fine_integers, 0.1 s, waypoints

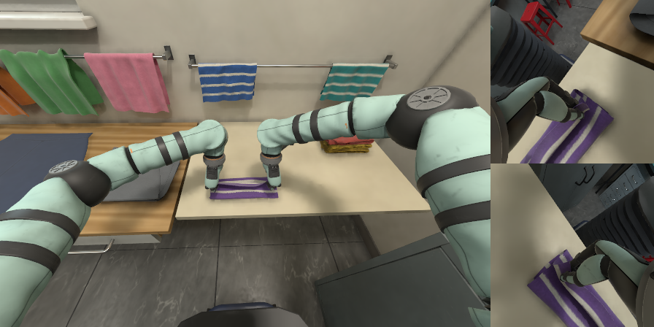R 541 -117 787, 36 5 -93, -92 -13 -37, 0, tips 14 31 105, 17 42 105, 6 42 107. L 541 80 787, 37 -5 -93, 92 -13 37, 0, tips 13 -30 106, 18 -39 105, 7 -40 106. Base. Head -3 34. Camera 206 -4 1270, 66 -4 -75, -5 -100 1
54105,-11664,78659,-21430,18574,-3562,0,1424,3089,10550,1714,4232,10518,623,4169,10718,54146,8043,78681,21388,18614,3601,0,1263,-2979,10599,1798,-3933,10459,650,-3974,10601,0,0,0,-504,6010

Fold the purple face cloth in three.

55197,-11636,78153,-22136,19195,-2583,0,1533,5468,9556,1675,3018,9956,425,3253,10160,55196,7966,78170,22105,19240,2586,0,1476,-5641,9511,1615,-2800,9885,398,-3163,10169,-1,3,0,-487,5939
